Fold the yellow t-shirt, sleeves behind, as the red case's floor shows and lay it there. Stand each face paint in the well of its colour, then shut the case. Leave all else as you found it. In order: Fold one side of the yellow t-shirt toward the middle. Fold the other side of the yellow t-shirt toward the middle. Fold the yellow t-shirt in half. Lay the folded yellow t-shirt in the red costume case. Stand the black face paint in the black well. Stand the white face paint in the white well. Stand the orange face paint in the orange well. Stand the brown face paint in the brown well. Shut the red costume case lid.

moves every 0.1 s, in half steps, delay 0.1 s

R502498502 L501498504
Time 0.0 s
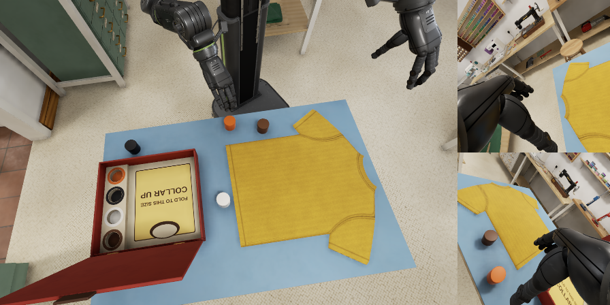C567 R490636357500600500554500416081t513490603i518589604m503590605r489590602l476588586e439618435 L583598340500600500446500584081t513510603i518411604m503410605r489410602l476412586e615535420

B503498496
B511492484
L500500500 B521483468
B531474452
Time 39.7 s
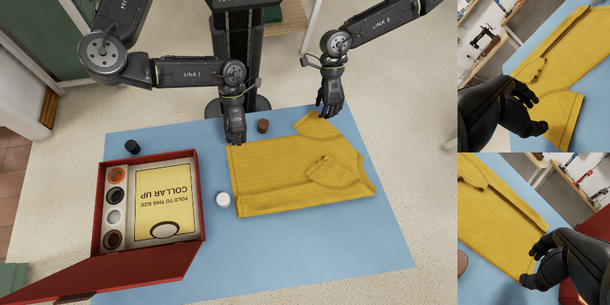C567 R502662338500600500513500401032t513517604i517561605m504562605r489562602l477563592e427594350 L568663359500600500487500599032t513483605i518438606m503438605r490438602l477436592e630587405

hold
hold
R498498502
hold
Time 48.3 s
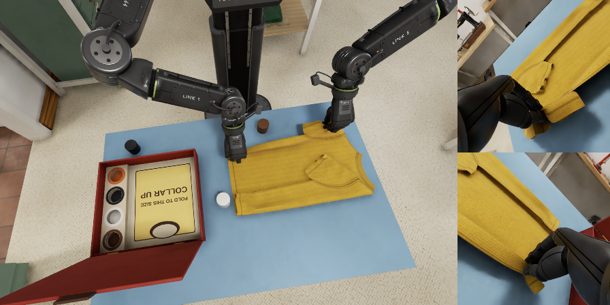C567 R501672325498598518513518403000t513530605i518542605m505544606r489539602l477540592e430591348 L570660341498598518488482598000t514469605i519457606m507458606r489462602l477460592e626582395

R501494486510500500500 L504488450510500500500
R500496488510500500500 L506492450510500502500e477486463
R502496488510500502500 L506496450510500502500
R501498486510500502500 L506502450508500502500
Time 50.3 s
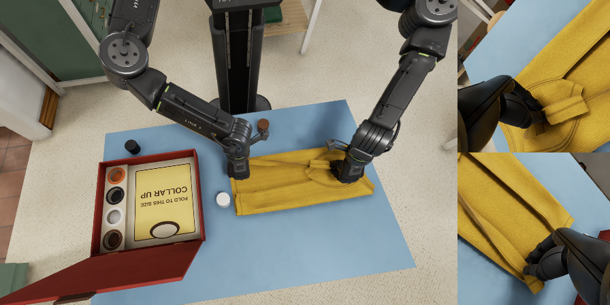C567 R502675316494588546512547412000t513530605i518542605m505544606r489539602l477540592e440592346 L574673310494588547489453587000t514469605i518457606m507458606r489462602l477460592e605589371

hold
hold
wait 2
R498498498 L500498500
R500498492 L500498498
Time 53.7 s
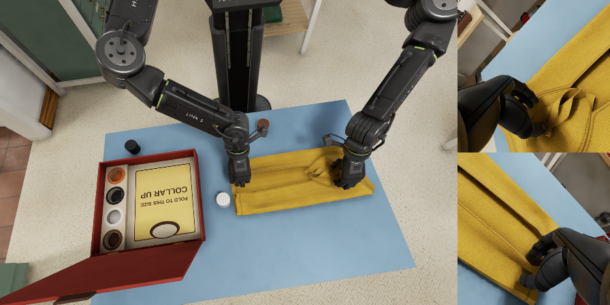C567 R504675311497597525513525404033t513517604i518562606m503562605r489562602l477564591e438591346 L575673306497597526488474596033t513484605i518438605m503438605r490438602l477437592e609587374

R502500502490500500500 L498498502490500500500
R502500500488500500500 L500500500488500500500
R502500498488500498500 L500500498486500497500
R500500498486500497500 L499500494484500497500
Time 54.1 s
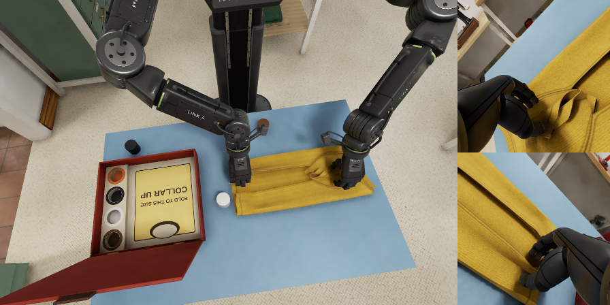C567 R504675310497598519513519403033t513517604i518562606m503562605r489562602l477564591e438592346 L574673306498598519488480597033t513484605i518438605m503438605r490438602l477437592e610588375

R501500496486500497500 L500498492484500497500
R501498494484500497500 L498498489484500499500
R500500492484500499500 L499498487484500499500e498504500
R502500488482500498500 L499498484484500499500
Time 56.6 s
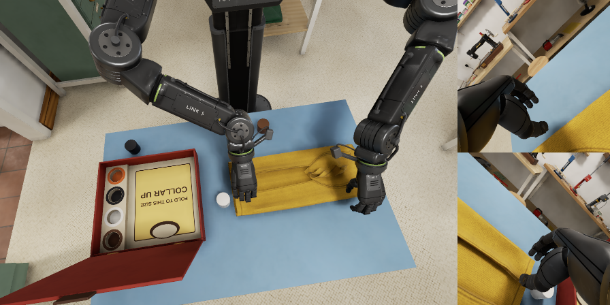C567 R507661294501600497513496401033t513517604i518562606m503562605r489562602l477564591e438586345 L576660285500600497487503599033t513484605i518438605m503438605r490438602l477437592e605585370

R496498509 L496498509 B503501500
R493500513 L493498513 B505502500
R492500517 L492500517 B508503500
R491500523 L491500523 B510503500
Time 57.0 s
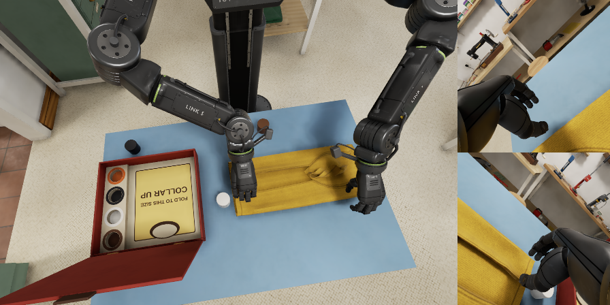C567 R507661294501600496513496401033t513517604i518562606m503562605r489562602l477564591e438586344 L576660285500600497487503599033t513484605i518438605m503438605r490438602l477437592e606585370

R488500526 L488500528 B512503500
R486500530 L487498532 B513504500
R485498534 L482498535 B514504500
R484498538 L484498536 B514505500
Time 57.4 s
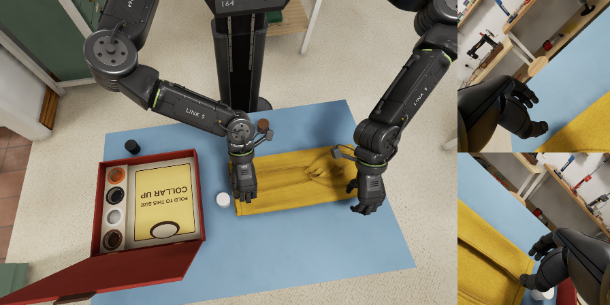C567 R507661294501600496514496401033t513517604i518562606m503562605r489562602l477564591e437586340 L576660284501600497487503599033t513484605i518438605m503438605r490438602l477437592e610584367

R484498540e481494504 L484500538 B515505500
R482500539 L484498540 B516505500
R482498537 L484498540 B516505500
R482500537 L482498537e509498508 B516505500
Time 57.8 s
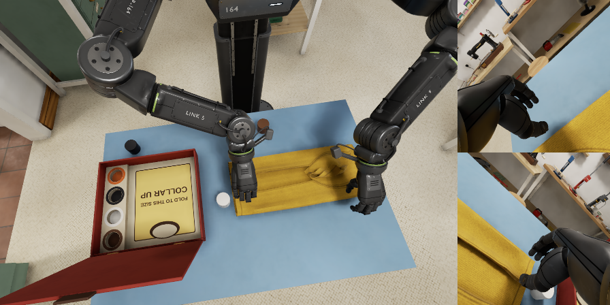C567 R507661294501600496513496401033t513517604i518562606m503562605r489562602l477564591e436586335 L577660284500600497487503599033t513484605i518438605m503438605r490438602l477437592e616585364

R484498536 L482498537e507494506 B515505500
R484498536 L485498534 B514504500
R485500532 L485500532 B512504500
R486498528 L486498528 B510503500
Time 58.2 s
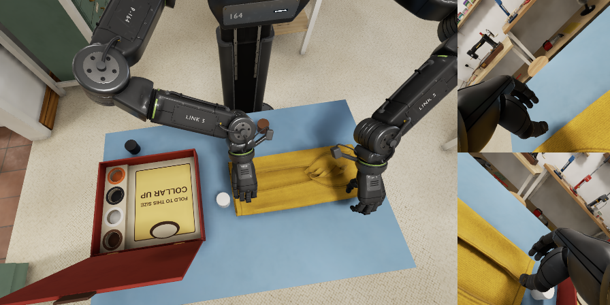C567 R507661294501600496513496401033t513517604i518562606m503562605r489562602l477564591e435586331 L576660284500600497487503599033t513484605i518438605m503438605r490438602l477437592e620584359

R489500524 L489498524 B509503500
R492498519 L492498519 B507502500
R493500513 L495498513 B505501500
L496500509
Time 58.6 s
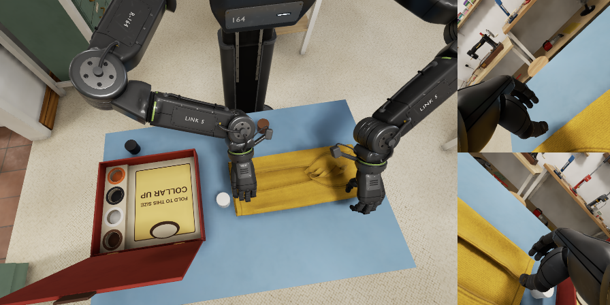C567 R507661294501600496513496401033t513517604i518562606m503562605r489562602l477564591e434586328 L576660285500600497487503599033t513484605i518438605m503438605r490438602l477437592e623584357

hold
hold
R499498504
hold
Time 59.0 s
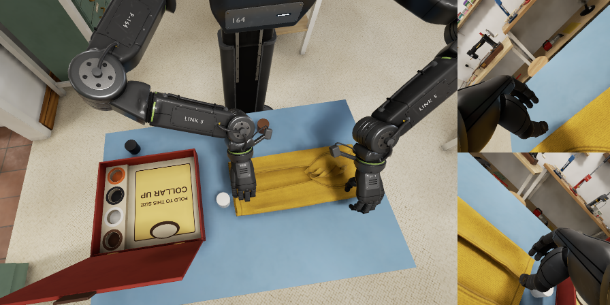C567 R506661295501600496513496401033t513517604i518562606m503562605r489562602l477564591e434586328 L576660285500600497487503599033t513484605i518438605m503438605r490438602l477437592e623585357

hold
hold
hold
R499498506500494500500t500497500i500503499m500503500r500504500l500504500 L498496508t500496500i500503500m500503500r500504500l500504500
R498498508500488500500t500493500i500507499m500507500r500507500l500506500 L498494512t500494500i500505500m500505500r500505500l500506500
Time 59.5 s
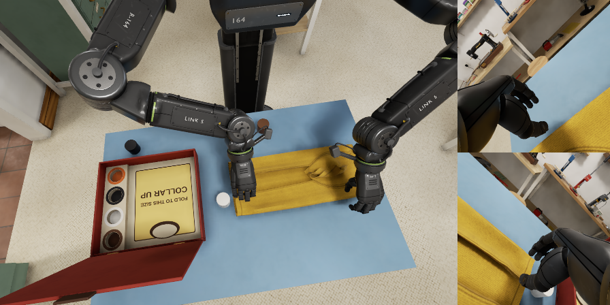C567 R506661295501600497513496401033t513517604i518562606m503562605r489562602l477564591e434586328 L576660285500600497487503599033t513484605i518438605m503438605r490438602l477437592e623585357

R498498510500482500500i500507500m500506500 L497492516i500505500r500505500
R498496512500480500500r500504500 L496492518t500495500i500505500m500505500r500505500l500505500
R497496514502478500500l500502500 L498492520t500496500i500505500m500505500r500505500l500505500
R497496516502476500500 L497492522502500500500t500496500i500505500m500505500r500505500l500505500
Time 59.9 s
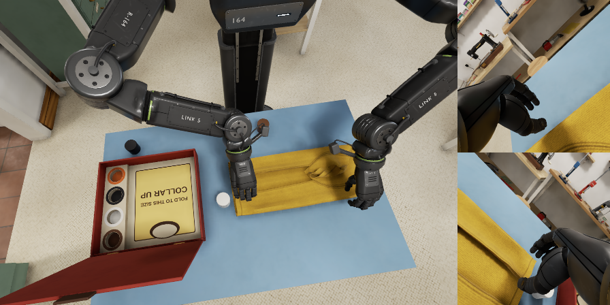C567 R506661296501600497522496403046t513510604i518569605m503568605r489568602l477569591e432586328 L575659287500600497487503599022t513478605i518443605m503443605r490444602l476443592e624584358

R497498516502472500500 L497492524t500496500i500505500m500505500r500505500l500505500
R497498516500470500500 L495492525t500496500i500505500m500505500r500505500l500505500
R497498516500470500500e487486505 L496492528t500495500i500506500m500505500r500505500l501505500
R498498518500468500500e489480504 L496492528t500495500i500506500m500505500r500505500l501505500
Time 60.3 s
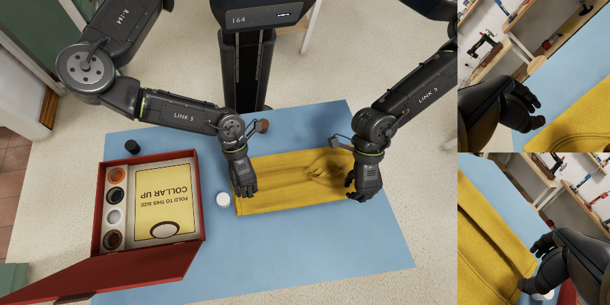C567 R506661298501600498537497407047t513510604i518569605m503569605r489569602l476571591e428584330 L575658291500600498487502599011t513473605i518449606m503449605r490450602l476449592e626584359

R498496518502466500500e489478504 L496494530502500500500t500495500i500506500m500505500r500505500l500505500
R498498518502466502500 L496494530t500495500i500506500m500505500r500505500l500504500
R496498518502464500500 L495496532t500495500m500505500
R496498518502464500500 L495494532502498500500t500496499i500504499m500502500
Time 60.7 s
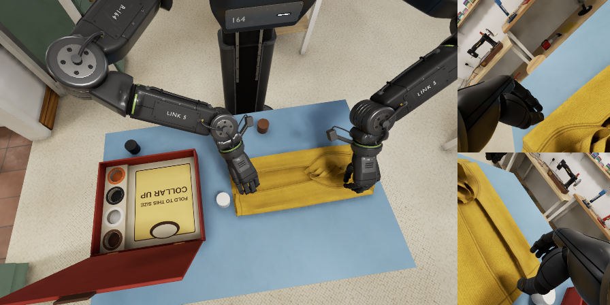C567 R506660301501600498555498416047t513510604i518569605m503569605r489569602l476571591e426581331 L574657296500600499487501599000t513467605i518456606m503455605r490456602l477455592e628583361

R496498518502462500500 L495496534t501485494i499508497m501505498
R496498520502462500500 L493496533t500494498i500503499m500502499
R496498520500462500500 L495498534
R498498520500462500500e496482501 L495500534t501496499
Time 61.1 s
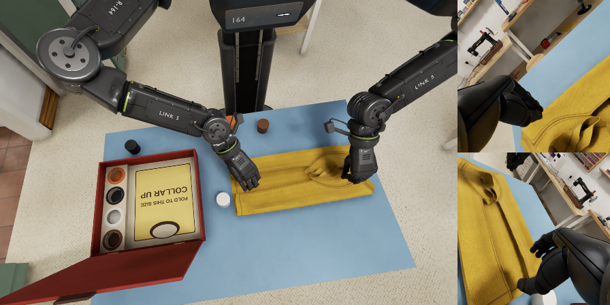C567 R505661304500600499572499431047t513510604i518569605m503569605r489569602l476571591e424577331 L574657301500600499487501599000t512464604i518458606m503459605r490458602l477456592e629584364

R498500518500462500500e500486500 L495500534e503496505
R498502518502460500500e504484499 L493502533e503498505
R498504518502460500500e511482494 L493502533t501496499
R498504518500462500500e516472491 L493502533i499503499
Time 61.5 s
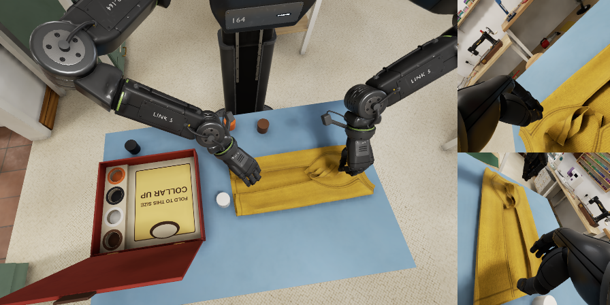C567 R505661307500600500586500449047t513510604i518569605m503569605r489569602l476571591e424575332 L573657306500600499486501599000t512465604i518457606m503459605r490458602l477456592e631583365

R498506518500464500500e523470488 L495502532
R498506518500464500500e534460485 L494504531
R498508518500466500500 L494504529
R499506516498468500500e557448479 L494504527
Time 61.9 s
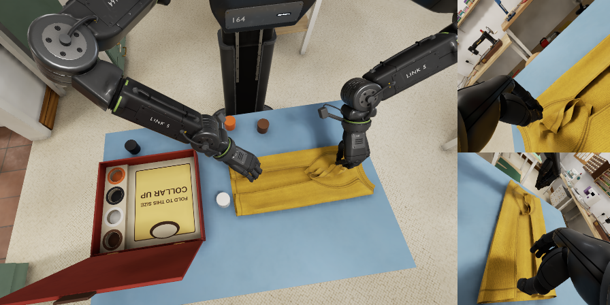C567 R504662310500600500595500470047t513510604i518569605m503569605r489569602l476571591e427570330 L572657312500600499486501599000t512465605i518457606m503459605r490458602l477456592e632584367

R500508512498470502500e507502495 L495504525
R498508512500470502500e467550512 L495506525
R495508515502470500500e449570520 L493506525t501497499i500503499
R494506519502470498500 L491506525
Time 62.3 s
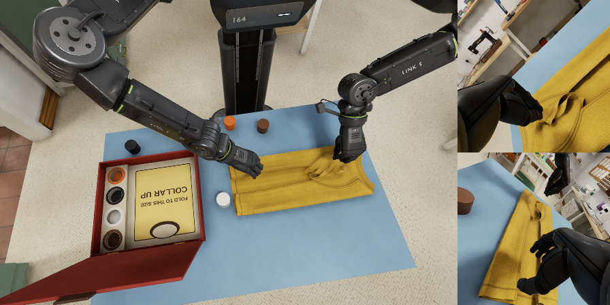C567 R504663311499600499599501487047t513510604i518569605m503569605r489569602l476571591e430569329 L571658316500600499487501599000t512465605i518457606m503459605r490458602l477456592e632585368

R497506516500474498500 L493504523
R500506512498476500500 L496506522i500502499
R500506510498480500500 L498506518
R498504510500482500500 L496506518
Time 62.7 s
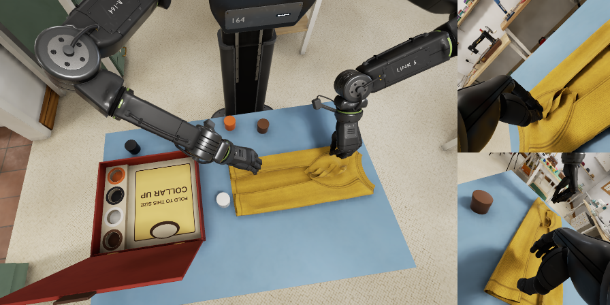C567 R504665314500600500600500504047t513510604i518569605m503569605r489569602l476571591e424577332 L570659320500600499486501599000t512465605i518458606m503459605r490458602l477456592e633587369

R498504508500486500500
hold
hold
Lt500496499
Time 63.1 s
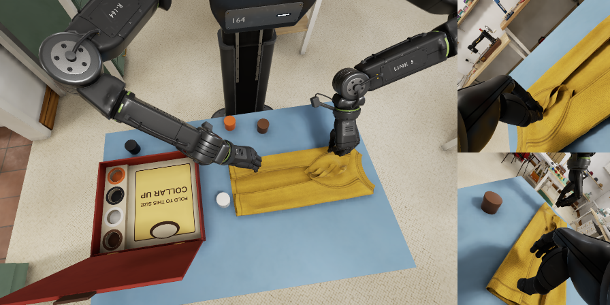C567 R504665315500600500599500513047t513510604i518569605m503569605r489569602l476571591e424580332 L570660322500600499486501599000t512466605i518459605m503459605r490458602l477456592e633588370

hold
R500498502
Lt501497499
hold
hold
Lt501496498
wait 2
L499500504t501495499
L497506505
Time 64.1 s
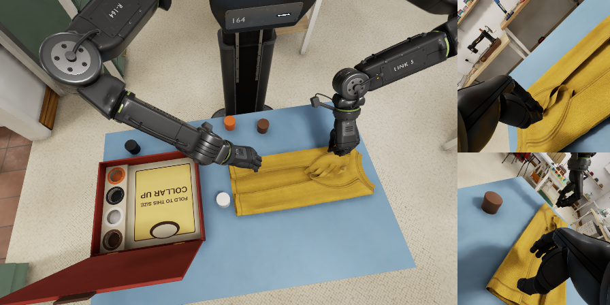C567 R504665315500600500599500513047t513510604i518569605m503569605r489569602l476571591e424580332 L570660322500600499487501599000t512466604i518459605m503459605r490458602l477456592e633588370

L494512507
L492518509
L490520508t501496498
L491524506
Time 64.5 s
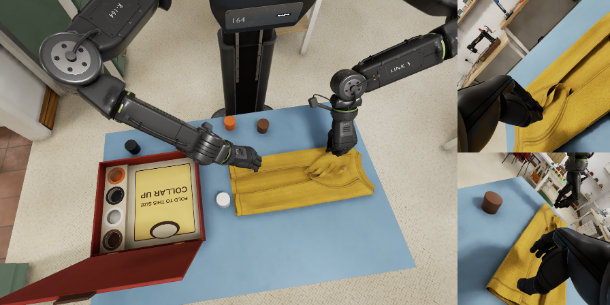C567 R504665315500600500599500513047t513510604i518569605m503569605r489569602l476571591e424580332 L569663323500600500487500599000t512466605i518459605m503459605r490458602l477456592e632589369

L491524504
L491528504
L489528504e485514485
L490530500
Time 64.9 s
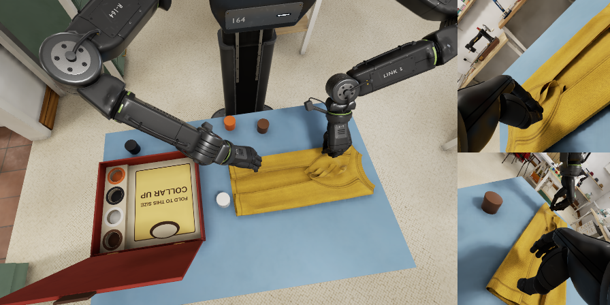C567 R504665315500600500599500513047t513510604i518569605m503569605r489569602l476571591e424580332 L567667323500600499487500599000t512466604i518459605m503459605r490458602l477456592e631592368

L491532496t500496499
L492530490
L495526483i501500500
L499518475
